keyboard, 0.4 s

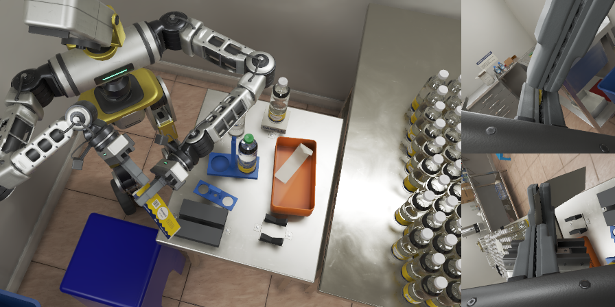R -215 1008 405, 63 55 -55, -49 83 28, 1. L -219 1032 361, -66 0 -75, -48 76 43, 2. Base. Camera 1393, 0 90 43, 100 0 0

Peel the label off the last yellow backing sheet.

R> a9 f16 s1 k41 q22 l8 x1 L> x2
